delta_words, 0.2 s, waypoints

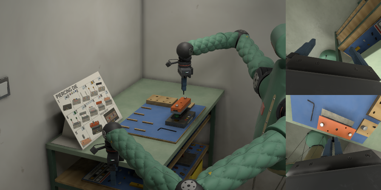R 217 749 2081, 0 100 0, -14 0 99, 9. L -129 963 1552, 0 100 0, 0 0 100, 110. Base. Camera 960, 0 35 94, 100 0 0

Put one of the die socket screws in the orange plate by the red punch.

R left 3 down 4 near 13 ccw 5 close 9 L near 1 tipaway 0 B500500500
